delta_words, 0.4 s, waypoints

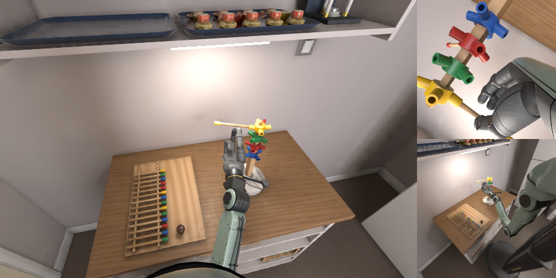R 116 478 546, 4 -71 71, -2 70 71, 21, tips 19 36 149, 31 76 150, 8 76 150, -13 49 79. Base. Head -11 43. Camera 821, 0 68 73, 100 0 0

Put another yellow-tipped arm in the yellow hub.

R left 72 down 43 away 14 tipnear 7 ccw 7 tipright 23 close 8t500504500i500497500m500495500r500500500 B500500500
